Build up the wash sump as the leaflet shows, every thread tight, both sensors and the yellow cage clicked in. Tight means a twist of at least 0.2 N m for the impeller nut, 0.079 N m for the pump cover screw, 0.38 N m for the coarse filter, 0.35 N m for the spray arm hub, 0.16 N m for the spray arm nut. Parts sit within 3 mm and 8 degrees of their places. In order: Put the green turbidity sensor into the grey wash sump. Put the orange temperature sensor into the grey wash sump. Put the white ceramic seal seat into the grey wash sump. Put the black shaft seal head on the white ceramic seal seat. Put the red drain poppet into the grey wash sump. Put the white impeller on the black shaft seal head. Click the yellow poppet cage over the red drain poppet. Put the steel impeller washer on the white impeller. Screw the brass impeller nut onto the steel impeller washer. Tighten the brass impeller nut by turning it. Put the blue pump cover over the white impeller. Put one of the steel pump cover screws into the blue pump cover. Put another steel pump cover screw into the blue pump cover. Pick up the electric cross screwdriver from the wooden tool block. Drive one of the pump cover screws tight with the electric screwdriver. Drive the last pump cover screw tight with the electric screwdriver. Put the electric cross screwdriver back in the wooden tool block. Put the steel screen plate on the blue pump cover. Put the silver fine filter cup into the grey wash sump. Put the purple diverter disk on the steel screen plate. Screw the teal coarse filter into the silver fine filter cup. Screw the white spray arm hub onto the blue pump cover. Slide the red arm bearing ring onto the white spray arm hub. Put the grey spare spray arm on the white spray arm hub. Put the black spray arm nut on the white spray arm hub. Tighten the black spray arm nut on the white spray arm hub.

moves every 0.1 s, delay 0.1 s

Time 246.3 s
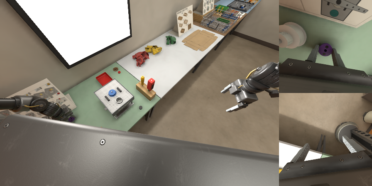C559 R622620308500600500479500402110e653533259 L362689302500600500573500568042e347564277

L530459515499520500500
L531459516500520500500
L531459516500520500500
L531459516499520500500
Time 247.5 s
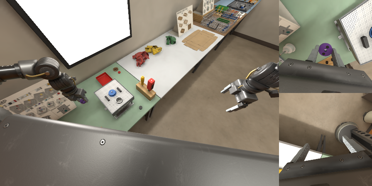C559 R621620308500600500479500402110e652533260 L404648324500600500600500492041e355556297

L548495524500520500500e539493547
L548495524500520499500e543491544
L548496524500520499500e545488541
L547496524500520500500
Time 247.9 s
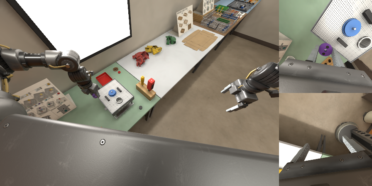C559 R621620308500600500479500402110e652533260 L424646333500600500593500464041e371553316

L546496524500519500500
L543497521500518500500
L528507514501512500500
L513516506501506499500
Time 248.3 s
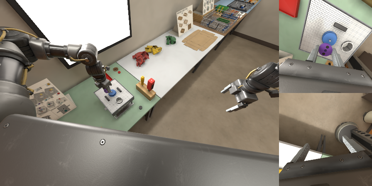C559 R621620308500600500479500402110e652533259 L442645343500600499580500440041e389551330

L502515501
L499508500
L499503500500500500500
hold
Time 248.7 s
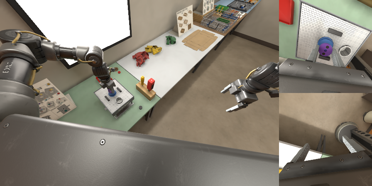C559 R621620308500600500479500402110e652533259 L446650344500600500577500436041e392554331

hold
hold
hold
hold
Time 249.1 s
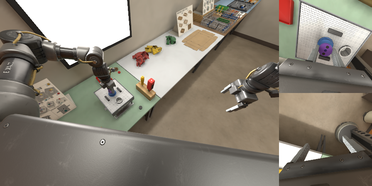C559 R621620308500600500479500402110e652533259 L446650344500600500577500436041e393554331

hold
hold
L500500500
hold
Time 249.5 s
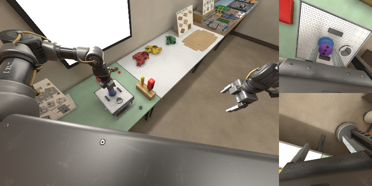C559 R622620308500600500479500402110e652533260 L446650344500600500577500436041e393554331

hold
L500500500500493500500
L500501500500487500500
L501501500500490500500
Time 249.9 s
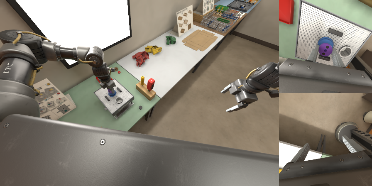C559 R621620308500600500479500402110e652533260 L446650344500600500577500436041e393554331

L501500500500496500500
hold
hold
hold
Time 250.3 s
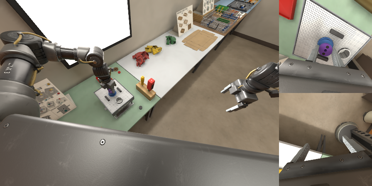C559 R621620308500600500479500402110e652533260 L446650344500600500584500446041e393555331

L499501500500499500500
L499504500
L500506500
L500507499
L500509499
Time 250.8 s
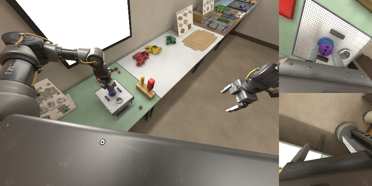C559 R621620308500600500479500402110e652533260 L446652345500600500585500447041e393556331

L500510500
L500507500
hold
hold
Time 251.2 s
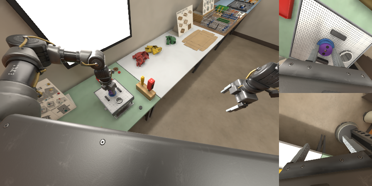C559 R621620308500600500479500402110e652533260 L446655344500600500585500447041e394558332

L500500500500500500510
L500500500500500500508
hold
hold
hold
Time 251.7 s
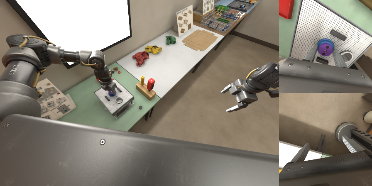C559 R621620308500600500479500402110e652533260 L446655344500600500585500447051e394558331

hold
L500499500
L500492500
L499483499
L494478494
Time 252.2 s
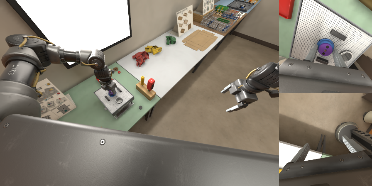C559 R621620308500600500479500402110e652533259 L446654344500600500585500447049e393558331

L487478486e485483493
L477490474500499500500
L468503464
L462511459
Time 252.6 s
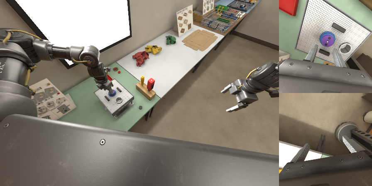C559 R621620308500600500479500402110e652533259 L441646339500600500585500447049e387552328

L461512459
L462512458
L463512457499499500500
L463511457e464504461
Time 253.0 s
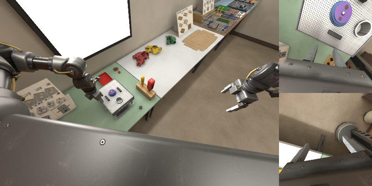C559 R622620308500600500479500402110e653533259 L426651322500600500585500447049e371556316

L462511458500499500500
L462512458
L462512457500499500500
L462512458
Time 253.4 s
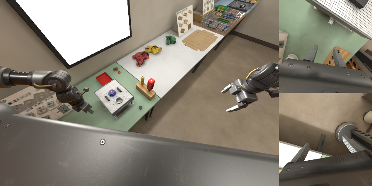C559 R621620308500600500479500402110e652533259 L410656305500600500586500449049e356558298

L462511458
L462511458
L463511459500499500500
L462512458
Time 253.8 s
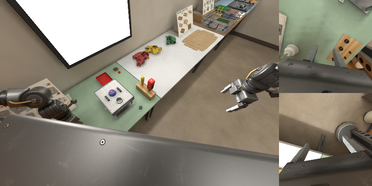C559 R622620308500600500479500402110e652533259 L395661288500600500586500449049e345557273

L462511458
L462511458500499500500e496478454
L462511458e499476465
L462511458e500476476
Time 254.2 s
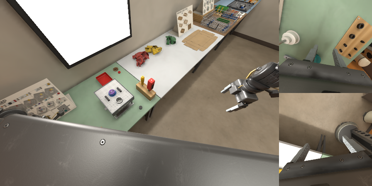C559 R622620308500600500479500402110e652533260 L379666271500600499587500450049e341550251

L462511459e501480489
L464511461e501486503
L467512464500499500500e501496512
L478516477e500508520
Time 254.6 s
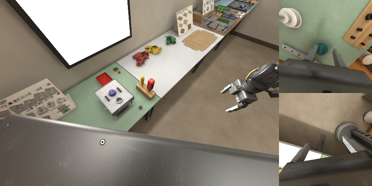C559 R621621308500600500479500402110e652534260 L365670256500600499587500451049e341542246

L490520490e499516521
L498515498e500516515
L500508500e500509508
Le501503505
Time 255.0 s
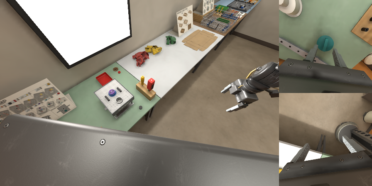C559 R622620308500600500479500402110e652533259 L358677248500600499587499451049e341546253

hold
L501500499
hold
hold
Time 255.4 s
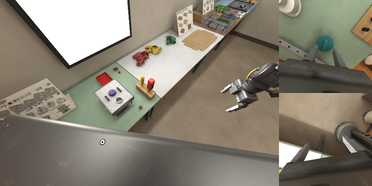C559 R621620308500600500479500402110e652533260 L358678248500600500587500451049e341547254

L500508501
L500516502
L500519502500501500500
L499516501
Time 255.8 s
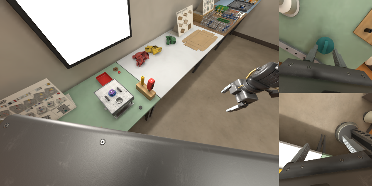C559 R621620308500600500479500402110e652533260 L358682248500600500587500451049e341550256

L500510500
hold
hold
hold
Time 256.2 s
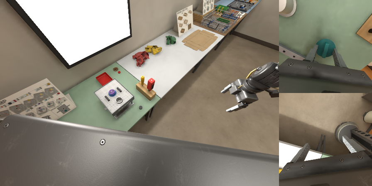C559 R622620308500600500479500402110e652533259 L358685248500600500587500451049e342555258

hold
L500500500500500500460
L500500500500500500460
L500500500500500500460
hold
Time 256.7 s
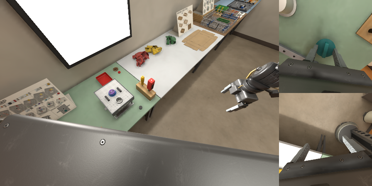C559 R622620308500600500479500402110e652533259 L358685248500600500587500451049e342555258

L500500500500500500466
hold
hold
hold
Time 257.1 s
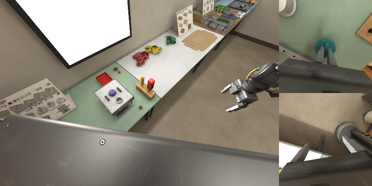C559 R621620308500600500479500402110e652533260 L358685248500600499587500451011e342555258

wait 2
L503489510500496500500
L506477520500492500500
L509467530500489500500e499467487
L511462535500488500500e500467487
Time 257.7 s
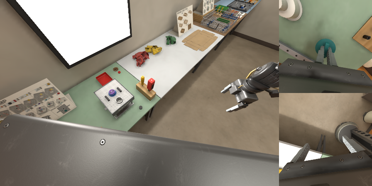C559 R622620308500600500479500402110e653533259 L360679253500600500590500457011e341550256

L512459538500487500500
L513461538500487500500
L516465540500487500500
L520469543500487500500
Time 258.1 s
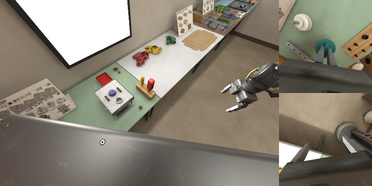C559 R621620308500600500479500402110e652533260 L364663269500600500597500474011e341538251

L524476545500487500500
L528483546500487500500
L532487546500486500500
L533489544500486500500
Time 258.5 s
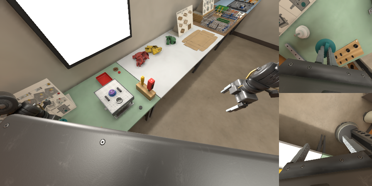C559 R621620308500600500479500402110e652533260 L375654287500600500600500492011e341541255

L537490542499487500500
L539490539499487500500
L542489537500487500500
L544489535500487500500e520530552
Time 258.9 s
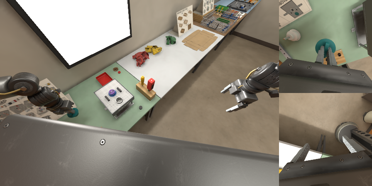C559 R622620308500600500479500402110e652533260 L390650304500600500599500511011e344555270

L546490532500487500500e525522556
L547490530500487501500e529506561
L549490526500486501500e534496562
L550489524500486500500e538489559
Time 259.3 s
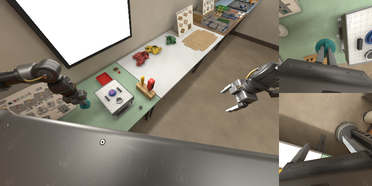C559 R622620308500600500479500402110e652533260 L409645316500600500596500529011e353564292

L551489520499487500500e542485556
L552489517499487500500e546479553
L554489514500487500500e551475550
L555489511500487500500e555469546
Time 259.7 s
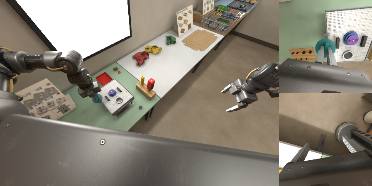C559 R621620308500600500479500402110e652533259 L430641325500600500588500547011e370558315

L556489508500487500500e559466541
L554490506500487500500e561465534
L550500504500487499500e557477526
L541511503500488499500
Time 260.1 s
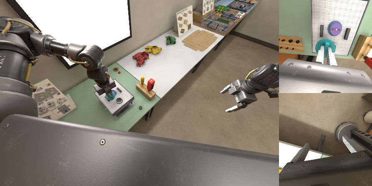C559 R621622308500600500479500402110e652534260 L452638328499600500578501562011e395546332

L525519502500492499500
L509521501500496500500
L500516500
L499509499
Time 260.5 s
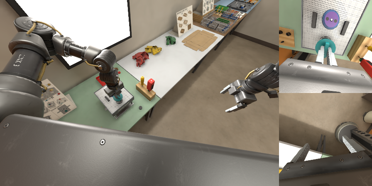C559 R621622308500600500479500402110e652534260 L461646329499600499572501570011e408548338

L500503499
hold
L501500500
hold
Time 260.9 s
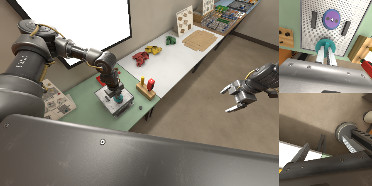C559 R621621308500600500479500402110e652534260 L461647329500600500572501570011e408550338

hold
hold
hold
hold
L500502500501499500500
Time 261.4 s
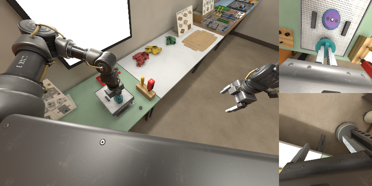C559 R622621308500600500479500402110e652534260 L461647329500600500572500570011e409550338

L499505500502499501500
L499506500
L499507500501500501500
L500510500
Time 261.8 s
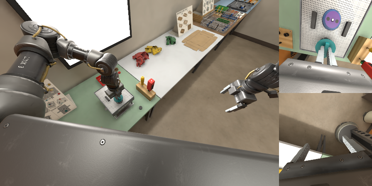C559 R621621308500600500479500402110e652534260 L461649329499600501571500570011e409551338

L500513500
L500515500
L500515500
L499510499
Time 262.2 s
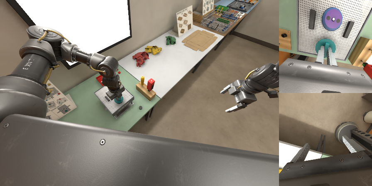C559 R621621308500600500479500402110e652534260 L461654329498600502571500571011e410555338

hold
hold
hold
L500502500500519500500
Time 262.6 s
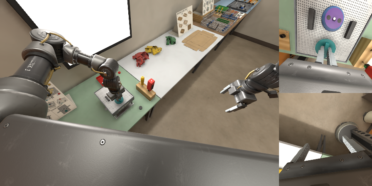C559 R621622308500600500479500402110e652534260 L461656329498600502571500570011e410557338

L500503500500538500500
L500503500500547500500e502498500
L500503500500548500500
L500503500500548500500
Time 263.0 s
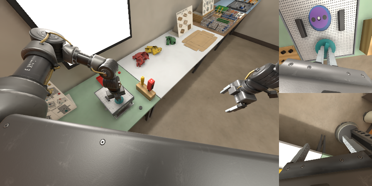C559 R621622308500600500479500402110e652534260 L461656329499600502596500528011e410557338

L500503500500549500500e500498500
L500503500500548500500
L500503500500548500500
L500503500500549500500e500495501
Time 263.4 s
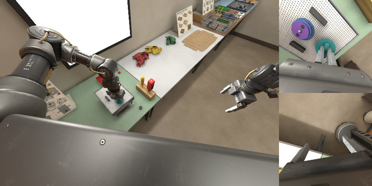C559 R621622308500600500479500402110e652534260 L461656329501600502593500462011e410555338

L500503500500546500500
L500502500500530500500
L500502500500514500500
hold
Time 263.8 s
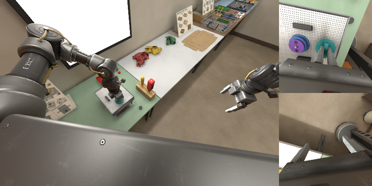C559 R621621308500600500479500402110e652534260 L461657329502600502564500423012e410553338

hold
L500502500500503500540
L500502500500502500540
L500502500500502500540
L500502500500502500540
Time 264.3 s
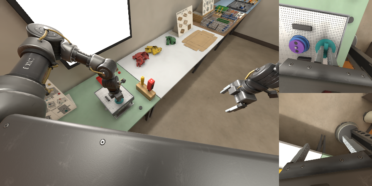C559 R621621308500600500479500402110e652534260 L461657329502600502563500422013e410553338

L500501499500502500540
L500501498500501500531
hold
hold
